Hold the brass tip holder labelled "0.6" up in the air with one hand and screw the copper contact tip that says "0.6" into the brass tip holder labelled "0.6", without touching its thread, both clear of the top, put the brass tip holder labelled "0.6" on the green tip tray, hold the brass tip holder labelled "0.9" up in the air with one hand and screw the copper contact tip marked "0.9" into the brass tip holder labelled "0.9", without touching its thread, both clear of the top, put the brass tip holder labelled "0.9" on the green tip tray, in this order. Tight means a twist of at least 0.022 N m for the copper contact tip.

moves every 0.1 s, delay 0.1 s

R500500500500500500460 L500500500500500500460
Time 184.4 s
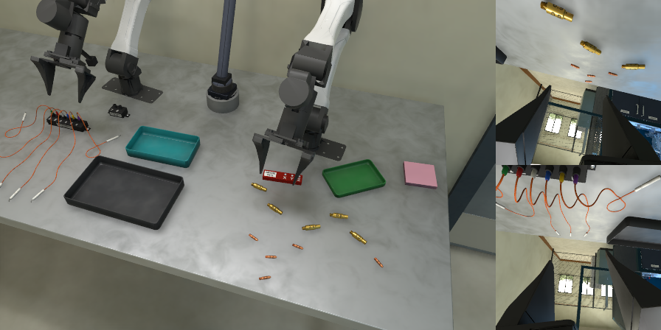C547 R377661457479574436598515484075 L513664395468568434593508463075

R509498498501501498460 L505495487501493500460
R523495495504503494460 L512487468503482500469
R545494486505500491477 L520485443506471500500
R566492475506495490500 L528486418507462499500
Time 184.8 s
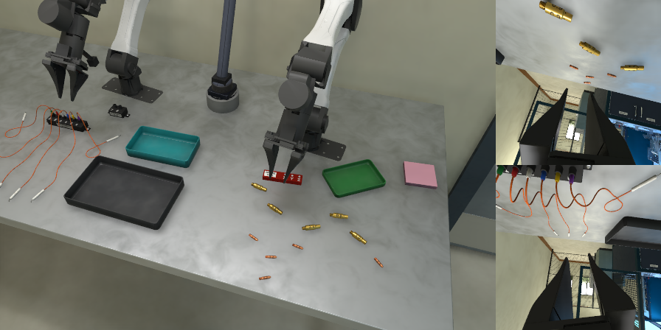C547 R380661456481574436598513486022 L514664393471570435594508467030

R581491465504490491500 L533495403508459498500
R590493459503488492500 L536512398510459497500
R594496457502488493500 L534526406510464496500
R595499457502490494500 L530535420508470496500
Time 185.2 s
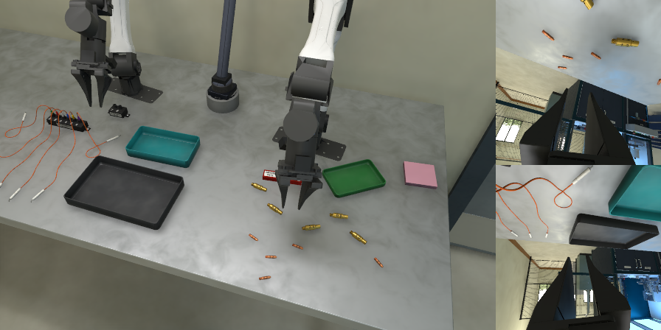C547 R402660448497579439600506503022 L522664369494577437600507499030

R596499455500493495500 L523538444507478497500
R597499454499496495500 L517540469507484497500
R596502457500499496500 L511533486505490498500
R594506461502502498500 L507523494503494498500
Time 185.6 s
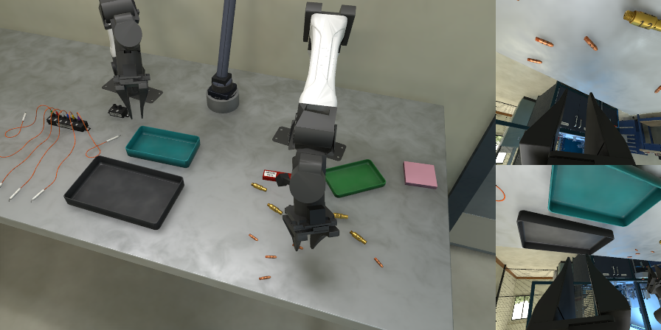C547 R428662439507583444599503516022 L527675355508583445598503518030

R592510463502505499500 L505512495501496499500
R592513464502507499500
R591517466502510500500
R589520468502512500500
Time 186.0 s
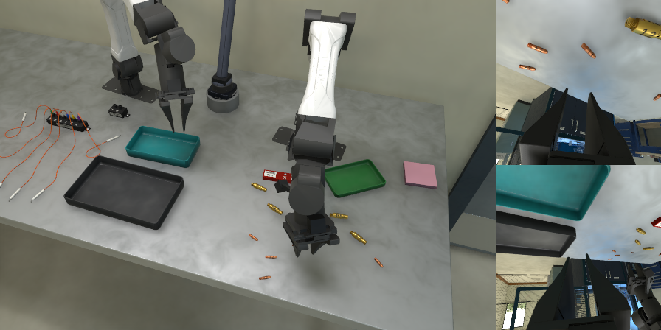C547 R454665429509584446598501518022 L528679354510584447598502520030

R587524469501514501500
R585529470501515501500
R578532473500516501500
R568534476499516501500
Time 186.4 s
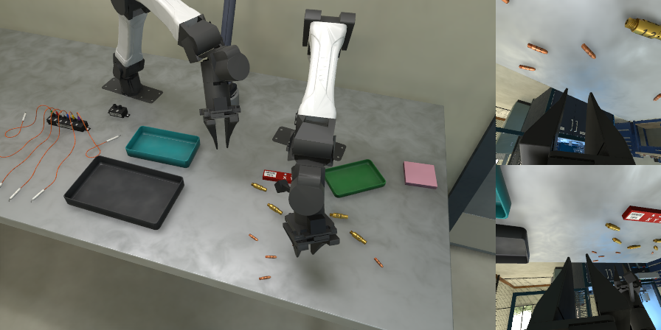C547 R480669420507583445599499511022 L528679354510585447598502520030

R551533483499514501500
R533529490500512502500
R519522494500509502500
R512514494499507501500
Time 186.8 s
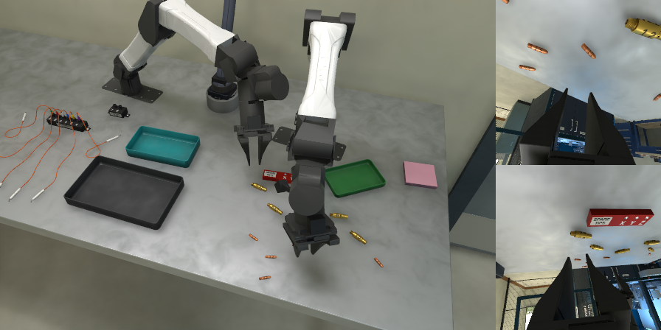C547 R497677414503583444600497502022 L528679354510585447598502520030

R508508495498505500500
R505505496498503500500
hold
hold
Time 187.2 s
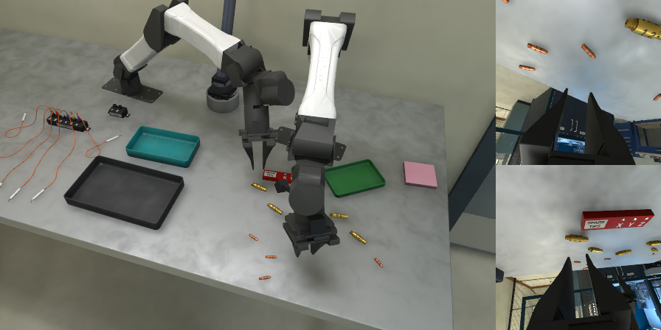C547 R498678413501582443600497498022 L528679354510585447598502520030

R493488503501498497500 L498501501505514499492
R480472508502494494500 L492498504510532498500
R459463519504493493500 L481496502513551497500
R440455531506492491500 L470494498513565498500
R427448535504494489500 L463494494510572499500
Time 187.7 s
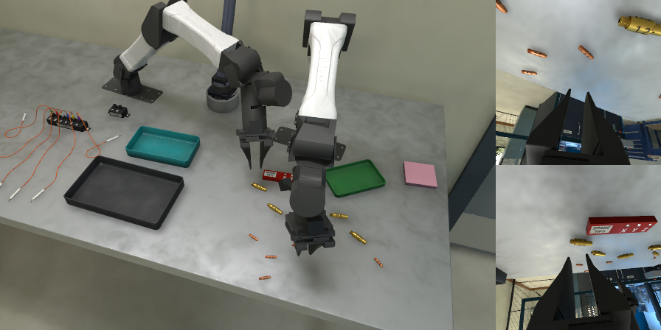C547 R494679415501584446600498499022 L527679355504587450600499508022

R420453538504496489500 L460498493507575501500
R416467546506497491500 L460503493503576502500
R415481552509498494500 L459505492500576504500
R423491551510499495500 L461507490495573507500
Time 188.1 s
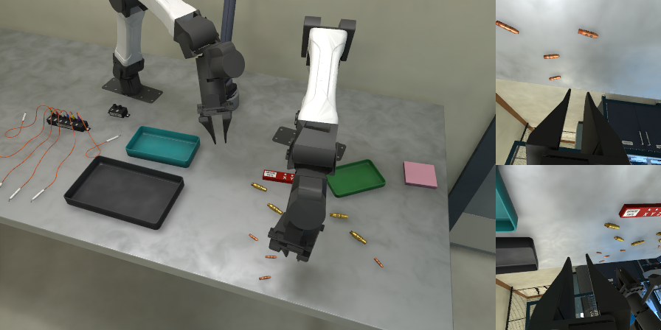C547 R472666424508586450600491500022 L519676351480589460589499454022

R433493545508501495500 L466508487491569510500
R450493534 L471510488490560511500
R464495525504501496500 L477512490490550511500
R479498517 L483516493491538510500
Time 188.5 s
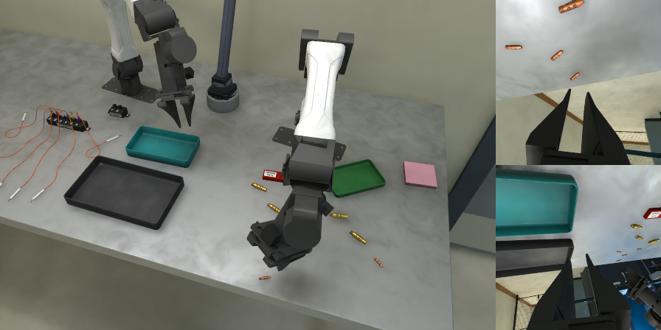C547 R451663436510589456599487497022 L511678347457587474551499414022

R488501512 L490518496494527508500
L495516499496517506500
L498514500498510504500
hold
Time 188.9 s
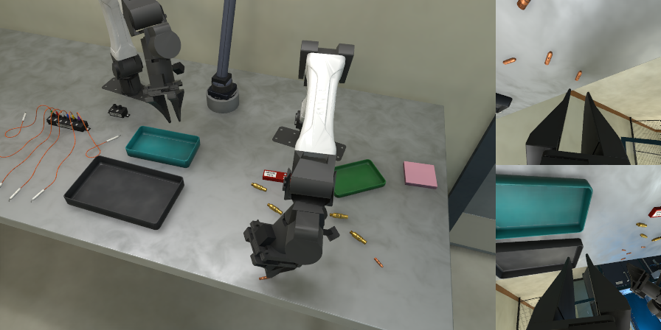C547 R447663438512589457599485495022 L508681346446582483524495403022

hold
L500510502
hold
L500510502
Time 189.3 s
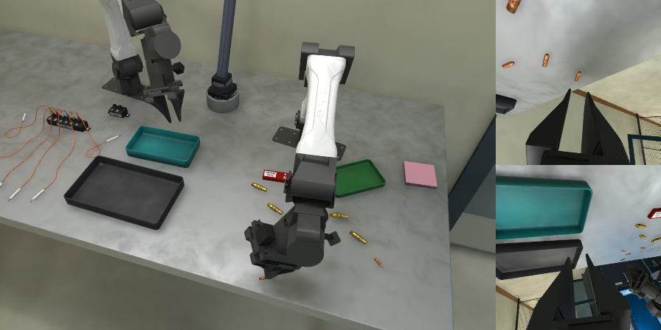C547 R447663438512589457599485496022 L507682346444581483520494402022

L496514503501503502500
L493518503501504502500
L492523504501505501500
L493526504501504501500
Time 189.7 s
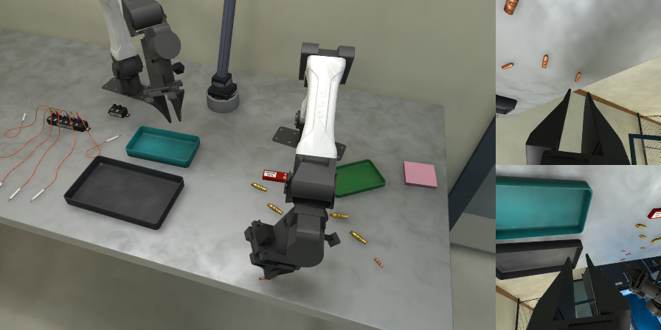C547 R447663438512589457599485496022 L507683346443581484519494402022

L495527504
L495525504
L495521504502502501500
L495517503
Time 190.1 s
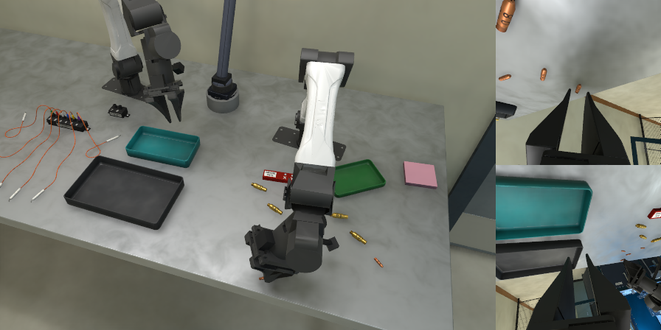C547 R447663438512589457599485496022 L507687347443581485518494402022

L495514503
hold
hold
L498504501500501501483
L500497498499500500500
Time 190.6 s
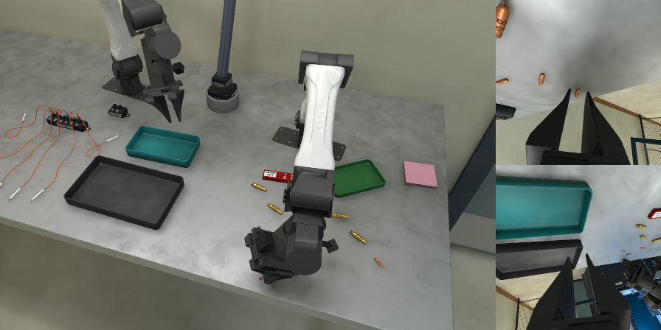C547 R447663438512589457599485496022 L507688346443581485518494402022

L501491496498500500500
L501486498
L501485505500499499500
L500483514503497497497
L499475526506492495500
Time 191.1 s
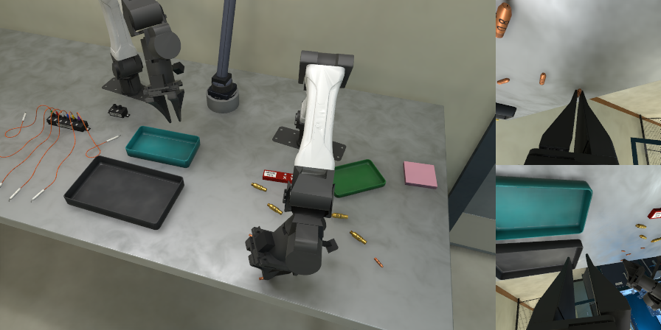C547 R447663438512589457599485496022 L507688347443581485518495402005

L497466537508484491500
L489460551508471488504
L481461564509457485500
L475467576507447486500
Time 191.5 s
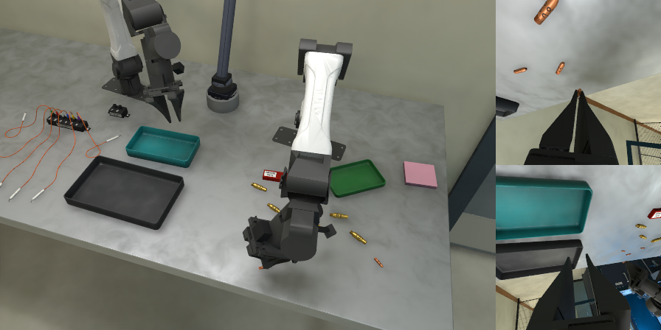C547 R447663438512589457599485496022 L505682352447584484525497403005

L471475582504440488500
L469484584499438494500
L468490584493439500500
L466496582489443508500
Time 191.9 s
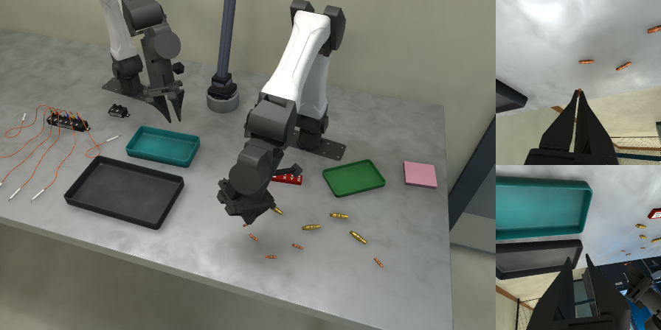C547 R447663438512589457599485496022 L495673375465590475555498417005

L463500581485450516500
L460505581485461523500
L458512580486473527500
L462523575490489523500
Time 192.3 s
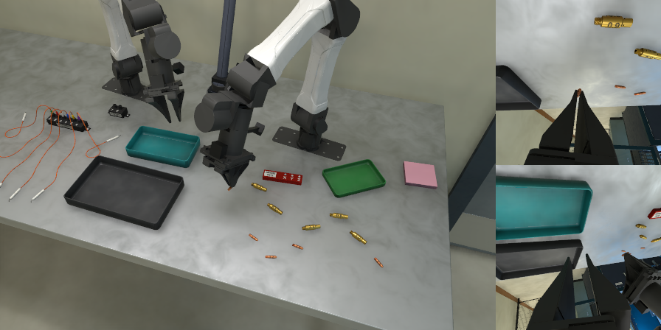C547 R447663438512589457599485496022 L485673401473587458580496441005

L467532566494502515500
L476534548497507509500
L484530531498507505500
L490525516498504503500
